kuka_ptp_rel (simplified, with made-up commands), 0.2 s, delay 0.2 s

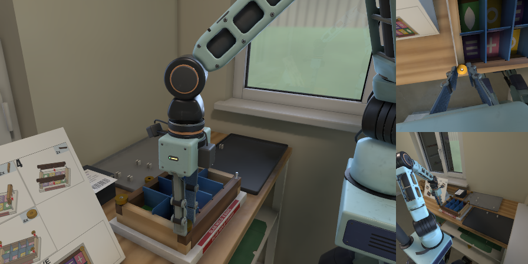R joints -64 25 -29 114 18 45 18, 367 281 885, 0 1 -100, 11 -99 -1, 28. Torso joints 302. Base. Camera 128 668 1237, 45 -82 -35, -87 -49 2

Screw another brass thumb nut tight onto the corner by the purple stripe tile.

PTP_REL {A1 -4.58, A2 1.55, A3 -5.88, A4 0.26, A5 4.34, A6 0.79, A7 21.83}
GRIP(25.4)
